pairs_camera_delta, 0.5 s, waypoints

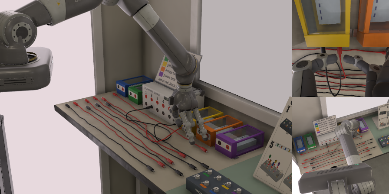R 146 125 1784, -1 90 44, 47 39 -79, 14, tips 0 -19 158, 30 121 160, 0 18 160, -30 120 161. Base. Camera 1590, -1 -93 -36

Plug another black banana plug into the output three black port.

position x=-6 y=-21 z=-16 rotation rx=+0.0 ry=-2.3 rz=-0.9 grip=+1 thumb thumb_x=+0 thumb_y=-1 thumb_z=+0 index index_x=+0 index_y=+4 index_z=-3 middle middle_x=+0 middle_y=+0 middle_z=+0 ring ring_x=+0 ring_y=+4 ring_z=-4 | base forward=+0 left=+0 turn_left=+0.0
